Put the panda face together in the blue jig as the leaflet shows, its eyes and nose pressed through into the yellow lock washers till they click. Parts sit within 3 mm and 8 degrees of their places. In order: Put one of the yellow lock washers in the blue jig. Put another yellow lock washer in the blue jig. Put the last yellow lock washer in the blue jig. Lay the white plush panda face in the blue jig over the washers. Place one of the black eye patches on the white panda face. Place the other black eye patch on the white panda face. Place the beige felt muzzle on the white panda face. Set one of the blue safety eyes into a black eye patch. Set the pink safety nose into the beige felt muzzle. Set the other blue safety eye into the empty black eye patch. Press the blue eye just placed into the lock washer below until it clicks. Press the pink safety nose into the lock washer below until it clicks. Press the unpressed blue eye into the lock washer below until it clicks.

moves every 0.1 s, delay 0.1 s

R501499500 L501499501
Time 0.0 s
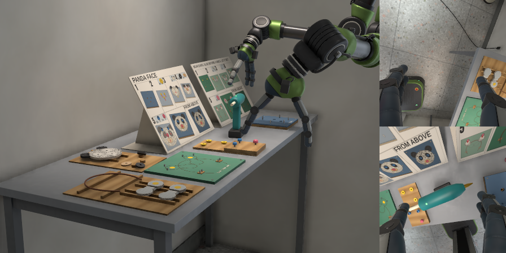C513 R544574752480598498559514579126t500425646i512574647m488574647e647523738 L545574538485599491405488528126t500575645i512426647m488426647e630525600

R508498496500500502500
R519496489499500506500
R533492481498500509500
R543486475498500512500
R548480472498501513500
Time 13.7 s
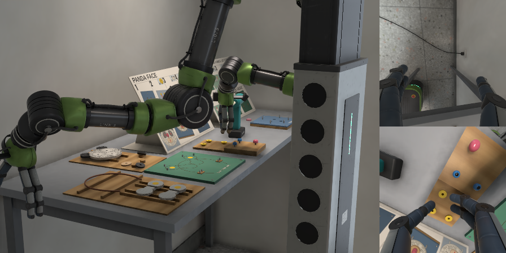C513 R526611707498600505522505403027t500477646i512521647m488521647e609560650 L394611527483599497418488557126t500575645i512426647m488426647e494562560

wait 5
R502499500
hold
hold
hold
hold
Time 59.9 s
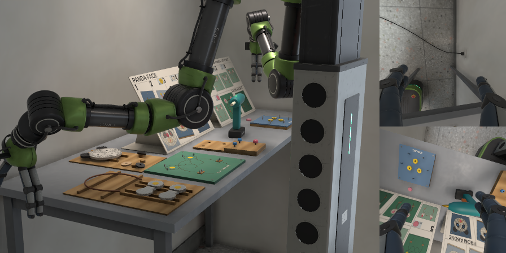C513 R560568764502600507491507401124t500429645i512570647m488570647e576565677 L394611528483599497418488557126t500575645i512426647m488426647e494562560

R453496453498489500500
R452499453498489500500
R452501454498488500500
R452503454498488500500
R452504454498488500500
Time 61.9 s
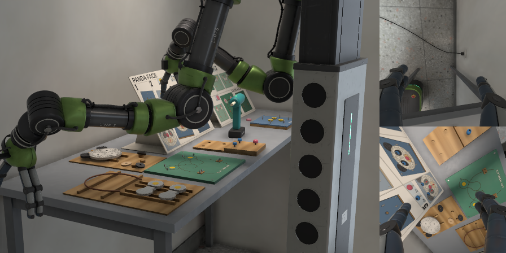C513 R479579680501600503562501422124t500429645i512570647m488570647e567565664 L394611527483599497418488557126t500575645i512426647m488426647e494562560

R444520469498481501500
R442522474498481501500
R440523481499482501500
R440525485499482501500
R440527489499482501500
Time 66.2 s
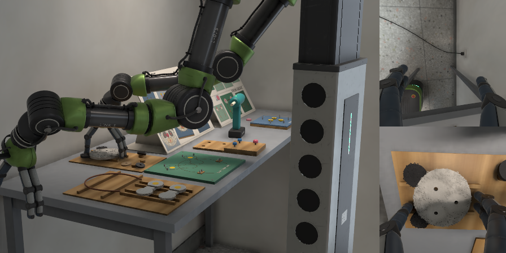C513 R423621665500600500595500470116t500433645i512566647m488566647e525548662 L394611527483599497418488557126t500575645i512426647m488426647e494562560

Rt500505500i500496500m500496500
Rt500505500i500496500m500496500
Rt500505500i500496500m500496500
Rt500505500i500496500m500496500
Rt500499500i500501500m500496500
Rt500501500i500499500m500501500
Rt500505501i500496501m500498501
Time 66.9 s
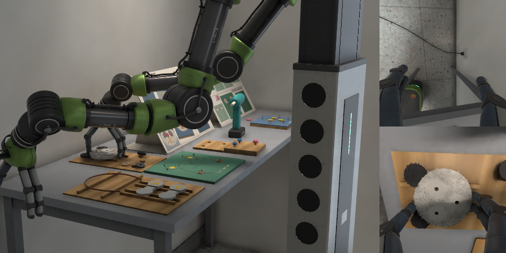C513 R423621665500600500595500470103t500439645i512561646m488558647e525548662 L394611527483599497418488557126t500575645i512426647m488426647e494562560

Rt500510501i500493501m500496501
Rt500511501i500492501m500492501
Ri500491501
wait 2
R502491500499501500500
R504482500498503501500
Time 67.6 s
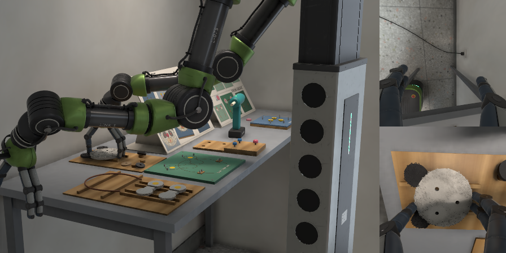C513 R423621665500600500595500470101t500442645i512561646m488559647e525548662 L394611527483599497418488557126t500575645i512426647m488426647e494562560

R509468499494510502500
R516460499490518504500
R524452499486526505500
R530449500484530506500
R535448501482532506500
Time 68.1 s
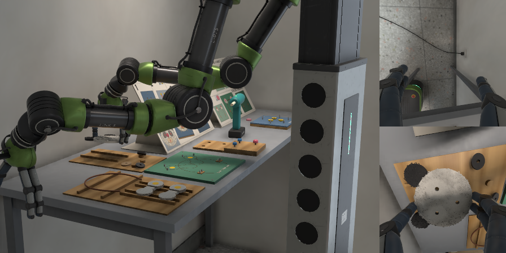C513 R428606665493599488586500449101t500442645i512561646m488559647e532553663 L394611527483599497418488557126t500575645i512426647m488426647e494562560

R538449502481532507500
R540451504481532507500
R542453507481532507500
R543456510482532506500
R544459512482532506500
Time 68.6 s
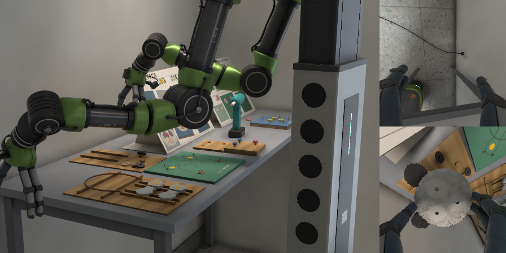C513 R444584666471591469553488416101t500442645i512561646m488559647e549561665 L394611527483599497418488557126t500575645i512426647m488426647e494562560

R543464516482532507500
R543468519482533507500
R541473523483533506500
R539477525483533506500
R536482529484533506500
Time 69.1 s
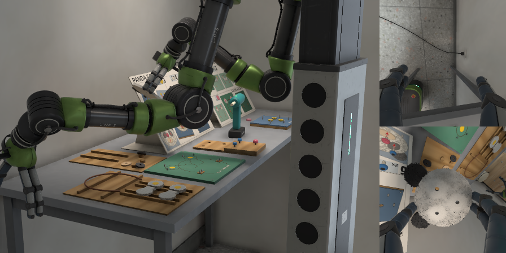C513 R461569674446578467510467406101t500442645i512561646m488559647e565565666 L394611527483599497418488557126t500575645i512426647m488426647e494562560

R533486532484534506500
R530490535485534506500
R527493538485534505500
R524496541485534506500
R521498543485534506500
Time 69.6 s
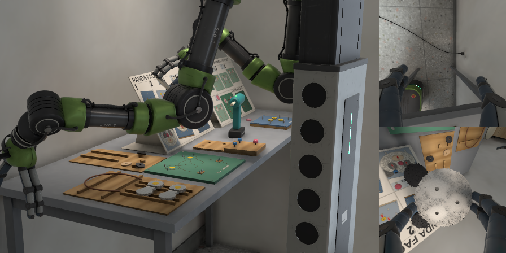C513 R474564689426565483469445422101t500442645i512561646m488559647e577566664 L394611527483599497418488557126t500575645i512426647m488426647e494562560

R519501545485534506500
R517503547485533506500
R517504548485533507500
R516505550485533507500
R516506552485534507500
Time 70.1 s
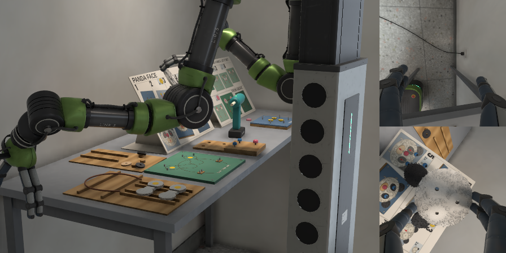C513 R481564709418557509445426460101t500442645i512561646m488559647e581566663 L394611527483599497418488557126t500575645i512426647m488426647e494562560

R516506553484534508500
R517506554484533508500
R517505552485531508500
R513503537490522505500
hold
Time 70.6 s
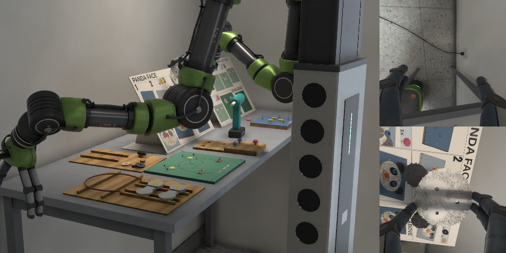C513 R487567733423553535446416507101t500442645i512561646m488559647e578566665 L394611527483599497418488557126t500575645i512426647m488426647e494562560

hold
hold
hold
hold
hold
R509502519494511504500
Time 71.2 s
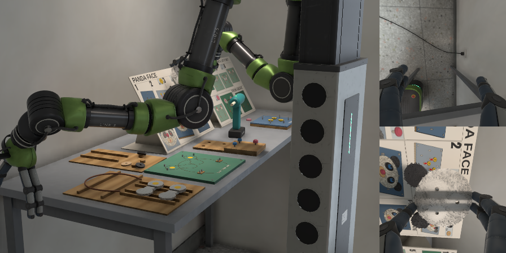C513 R488567736424553539447416512101t500442645i512561646m488559647e577566666 L394611527483599497418488557126t500575645i512426647m488426647e494562560

R517504538489522507500
R524506553485530509500
R527507557484532509500
R531507557483533509500
R534506555483533509500
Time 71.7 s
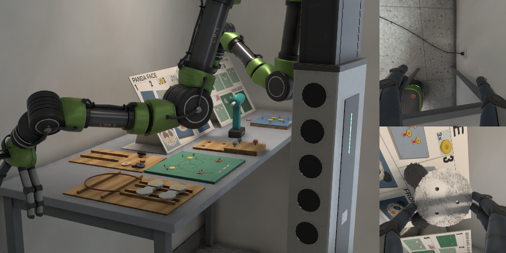C513 R494569751433553552463416539101t500442645i512561646m488559647e574565671 L394611527483599497418488557126t500575645i512426647m488426647e494562560

R537507553484533509500
R539507551484533509500
R542508549484532509500
R545508547484532509500
R547510544484532509500
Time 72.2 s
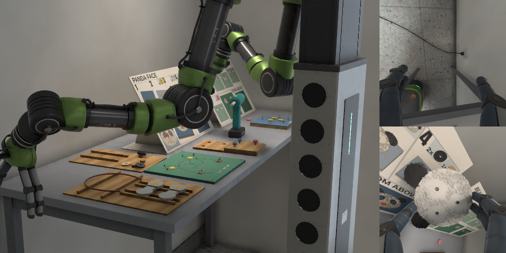C513 R508572773453560565497425567101t500442645i512561646m488559647e571564681 L394611527483599497418488557126t500575645i512426647m488426647e494562560

R549510541483533509500
R550511537483533509500
R552511534483533509500
R553513529484533509500
R553514525484532509500
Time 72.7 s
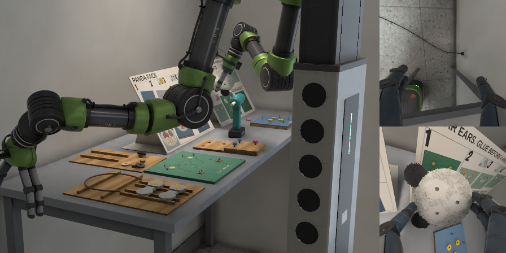C513 R532578793479574564546449573101t500442645i512561646m488559647e572561693 L394611528483599497418488557126t500575645i512426647m488426647e494562560

R552516521484532509500
R551518517483532508500
R551519513483533508500
R550521509483533508500
R548522505484533508500
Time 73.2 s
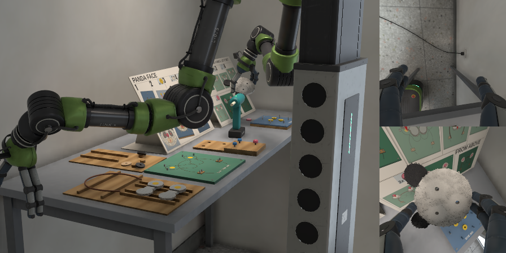C513 R554586802497587549582474551101t500442645i512561646m488559647e577558701 L394611528483599497418488557126t500575645i512426647m488426647e494562560

R545524502483532507500
R543525499483532507500
R541527497483532508500
R539530494483532508500
R536532492484531508500
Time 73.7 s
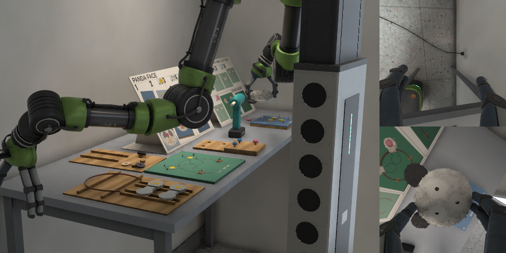C513 R574597803504597524599493509101t500442645i512561646m488559647e583556706 L394611528483599497418488557126t500575645i512426647m488426647e494562560

R530534490485528506500
R524534491488524505500
R516530493491517503500
R510525495495511502500
R504516496
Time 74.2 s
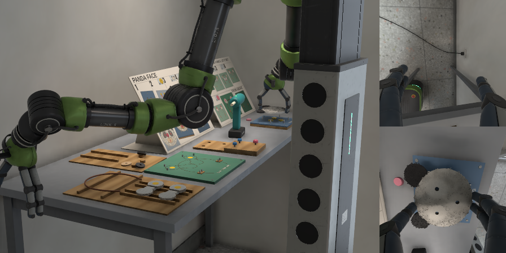C513 R587612799500600501595500470101t500442645i512561646m488559647e588554708 L394611528483599497418488557126t500575645i512426647m488426647e494562560

hold
hold
hold
hold
hold
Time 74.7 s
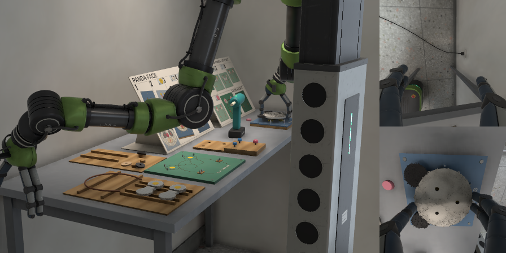C513 R587616798500600500594500466101t500442645i512561646m488559647e588554708 L394611528483599497418488557126t500575645i512426647m488426647e494562560

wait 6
R500499498
hold
R500501498
R501502499
R501504499
R501505499
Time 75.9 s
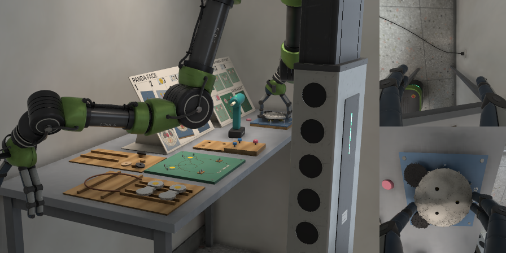C513 R587616798500600500594500466101t500442645i512561646m488559647e588555708 L394611528483599497418488557126t500575645i512426647m488426647e494562560

R500505499
R500505499
hold
R501503500
R501501500500501500500
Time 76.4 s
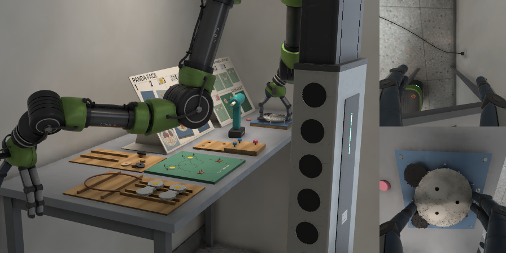C513 R587619798500600500594500466101t500442645i512561646m488559647e588555708 L394611528483599497418488557126t500575645i512426647m488426647e494562560

hold
hold
hold
Rt500505501i500495501m500497500
Rt500499500i500500501m500500501
Rt500498500i500502500m500502500
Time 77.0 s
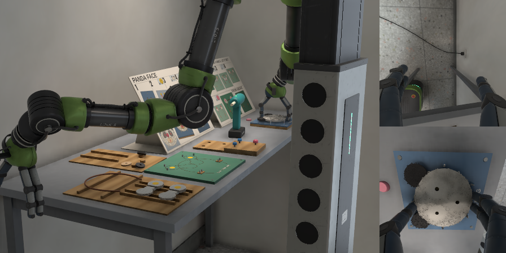C513 R587619798500600499594500465101t500442645i512561646m488559647e588554708 L394611528483599497418488557126t500575645i512426647m488426647e494562560

Rt500497500i500503500m500503500
Rt500496500i500503500m500504500
Rt500493500i500505500m500506500
Ri500502500m500504500
hold
hold
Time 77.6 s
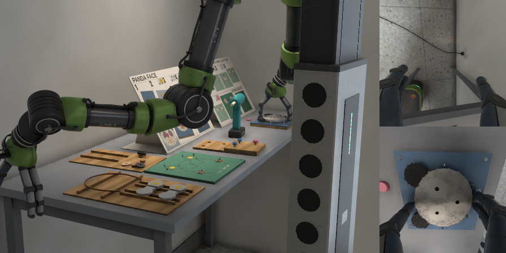C513 R587619798500600499594500465115t500434645i512567647m488566647e588554708 L394611528483599497418488557126t500575645i512426647m488426647e494562560

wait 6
R501498499
R501495499
R501491499
R500488499
R500486499
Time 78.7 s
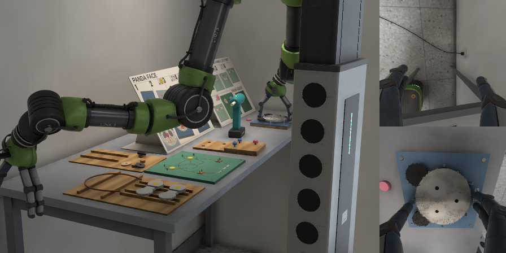C513 R587617798500600500594500465116t500433645i512566647m488566647e588555708 L394611528483599497418488557126t500575645i512426647m488426647e494562560

R500486499
R501487500
R501491500
hold
hold
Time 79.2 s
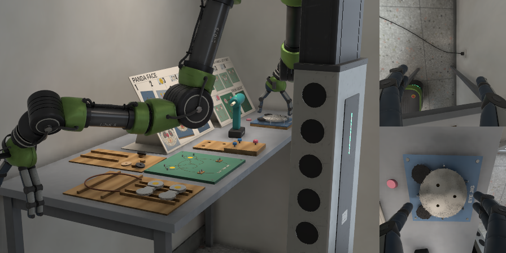C513 R587612798500600500594500465116t500433645i512566647m488566647e588555707 L394611528483599497418488557126t500575645i512426647m488426647e494562560

R500499499
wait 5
R497491500501497500500t500509500i500492500m500493500
R492483501503493498500t500513500i500488500m500489500
R482475502506485496500t500512500i500488500m500489500
R472474501509479493500t500512500i500488500m500489500
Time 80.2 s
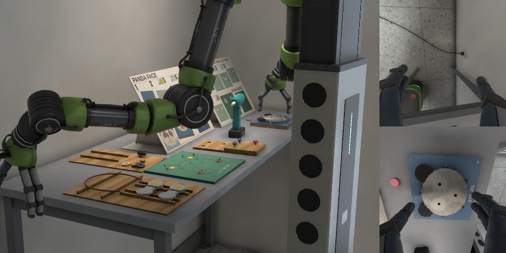C513 R586610798500600501595500468103t500440646i512560647m488560647e587555707 L394611528483599496418488557126t500575645i512426647m488426647e494562560

R465475501512474492500t500512500i500488500m500489500
R462478500513472491500t500512500i500488500m500489500
R461480499513472492500t500512500i500488500m500489500
R460483498512472492500t500512500i500488500m500489500
R459484495512472493500t500512500i500488500m500489500
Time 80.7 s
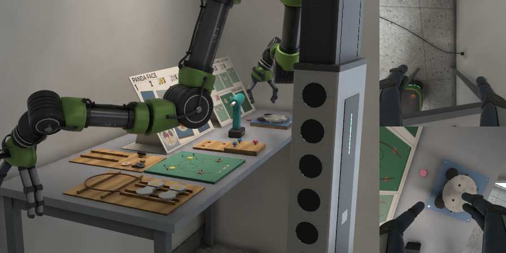C513 R572599799508598520600491504069t500458645i512542647m488544647e581557704 L394611528483599496418488557126t500575645i512426647m488426647e494562560

R459485494512471492500t500512500i500488500m500488500
R459485492512471493500t500505500i500495500m500488500
R458486491512471493500t500505500i500495500m500494500
R458486489512471493500t500501500i500499500m500499500
R458488486512471493500t500506499i500495499m500497499
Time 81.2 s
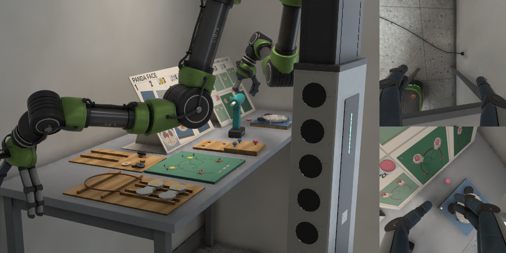C513 R554593797506591541587475542041t500471646i512529647m488528647e575559699 L394611528483599496418488557126t500575645i512426647m488426647e494562560

R459488484512471493500t500501500i500498500m500498500
R459489481511471494500t500504499i500497499m500495499
R460490479511471494500t500499500i500499500m500499500
R460491477511471494500
R462492474511471493500
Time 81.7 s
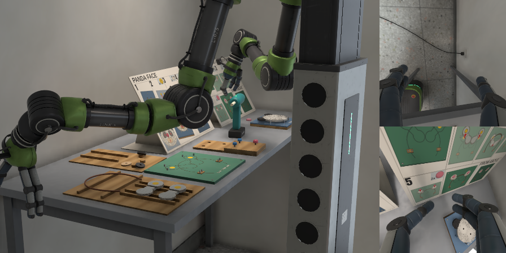C513 R535588790493582557559457569033t500475645i512526646m488525646e571561692 L394611528483599497418488557126t500575645i512426647m488426647e494562560

R463493473511471493500
R465494470511470493500
R467495469510470493500
R469497466510470492500
R471498465510471492500
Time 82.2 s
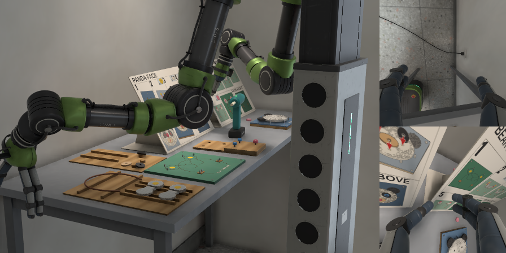C513 R518585778475574563520440578035t500474645i512526646m488526647e570563684 L394611528483599497418488557126t500575645i512426647m488426647e494562560

R474500463510471492500
R475501463509471492500
R477502462509471491500
R479502461509470491500
R481503460509470490500
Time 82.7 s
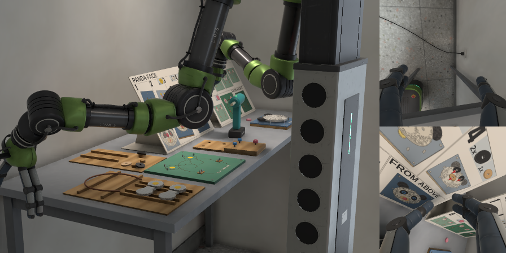C513 R505584762457569558478429567035t500474645i512526646m488526647e571565675 L394611527483599497418488557126t500575645i512426647m488426647e494562560

R483503459508470490500
R484503459508471490500
R485504459508471491500
R486504459508471491500
R488503462508472491500
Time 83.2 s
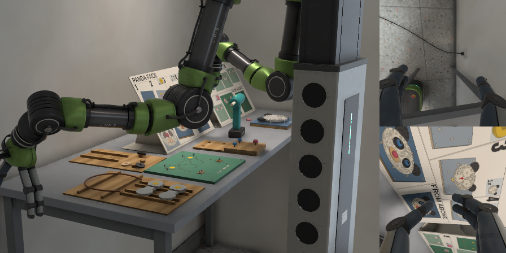C513 R497586744444570545443428540035t500474645i512526646m488526647e575566669 L394611527483599497418488557126t500575645i512426647m488426647e494562560

R492502474505480493500
R497501487
hold
hold
hold
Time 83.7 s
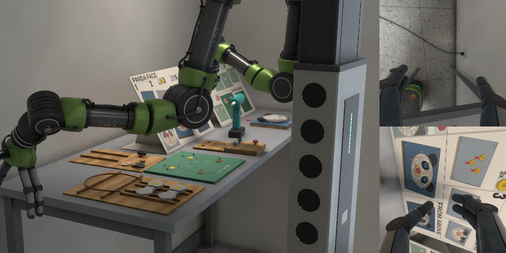C513 R493587733440572534429432518035t500474645i512526646m488526647e577566666 L394611527483599497418488557126t500575645i512426647m488426647e494562560

hold
hold
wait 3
R497500487503490497500
R492500473506480494500
R488500462508473491500
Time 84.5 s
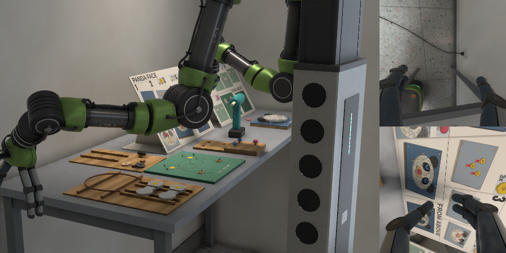C513 R493587731439572532427433512035t500474645i512526646m488526647e577566666 L394611528483599497418488557126t500575645i512426647m488426647e494562560

R486499459508471491500
R485497458508470491500
R485496458508470491500
R484496458508470492500
R483495458508470492500
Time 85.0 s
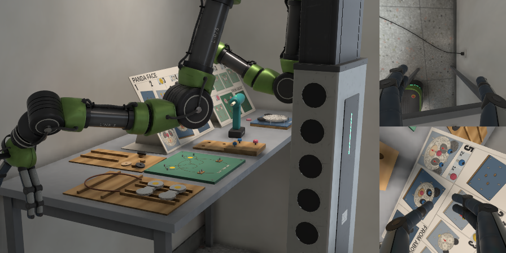C513 R486587713439578514422445470035t500474645i512526646m488526647e578566664 L394611527483599497418488557126t500575645i512426647m488426647e494562560

R482495457509469492500
R481494457509469492500
R480495457509470493500
R479496457508470493500
R477498457509470493500
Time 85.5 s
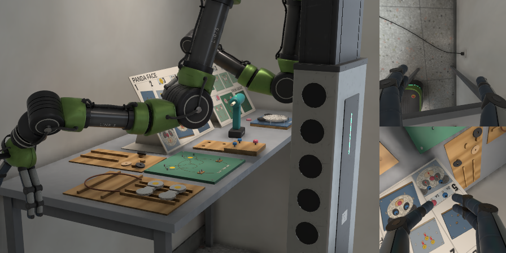C513 R478585694446584499439460431035t500474645i512526646m488526647e575566665 L394611527483599497418488557126t500575645i512426647m488426647e494562560

R476499457509470492500
R474502459509471492500
R472505461509471492500
R470510466510471491500
R468515470510471490500
